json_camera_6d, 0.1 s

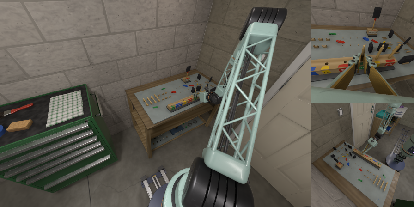R 411 -91 1191, -19 -15 97, 97 -16 16, 9. Base. Camera 860, 0 -72 -70
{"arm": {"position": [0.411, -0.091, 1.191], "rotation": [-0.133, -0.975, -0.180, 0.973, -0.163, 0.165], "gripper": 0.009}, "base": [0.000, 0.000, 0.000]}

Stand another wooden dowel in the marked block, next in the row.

{"arm": {"position": [0.410, -0.091, 1.191], "rotation": [-0.134, -0.976, -0.174, 0.973, -0.163, 0.165], "gripper": 0.000}, "base": [0.000, 0.000, 0.000]}
